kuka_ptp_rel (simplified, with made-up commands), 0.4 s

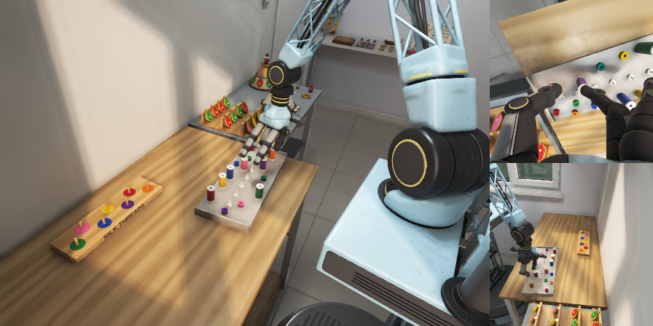R joints 42 34 19 124 -20 26 -91, 532 -221 102, 0 4 -100, 12 99 4, 33, tips 0 -29 176, 30 125 157, 0 27 178, -30 125 157. Torso joints 545. Camera 94 637 713, 44 -69 -58, -81 -58 6

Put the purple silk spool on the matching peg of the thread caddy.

PTP_REL {A1 0.09, A2 0.09, A3 0.32, A4 0.21, A5 -0.08, A6 -0.58, A7 -0.24}
GRIP(33.7)
